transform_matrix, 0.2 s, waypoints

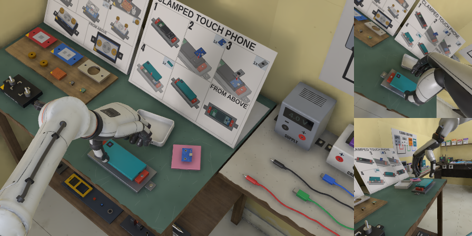R 479 319 84, 0 -1 -100, 98 20 -1, 65, tips 21 23 177, 30 109 178, 6 110 178, -18 112 173, -39 115 155. Camera 179 -301 1050, 39 48 -78, 78 -63 0
matrix: -0.201 0.980 -0.004 0.479 0.979 0.201 -0.014 0.319 -0.013 -0.007 -1.000 0.084; gripper: 0.065; thumb: 0.021 0.023 0.177; index: 0.030 0.109 0.178; middle: 0.006 0.110 0.178; ring: -0.018 0.112 0.173; little: -0.039 0.115 0.155

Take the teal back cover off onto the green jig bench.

matrix: -0.201 0.980 -0.003 0.479 0.980 0.201 -0.005 0.319 -0.005 -0.004 -1.000 0.074; gripper: 0.068; thumb: 0.022 0.022 0.177; index: 0.030 0.111 0.178; middle: 0.006 0.111 0.178; little: -0.039 0.114 0.155
